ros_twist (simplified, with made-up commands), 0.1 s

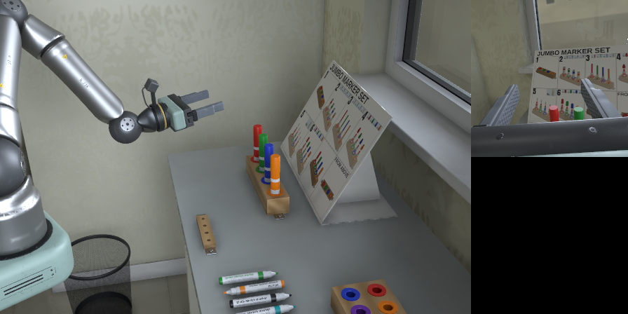R 577 15 244, 97 -23 10, -23 -97 0, 80. Base. Camera -209 -1051 763, 56 69 -46, 77 -64 -2

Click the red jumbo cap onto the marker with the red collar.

finished: true
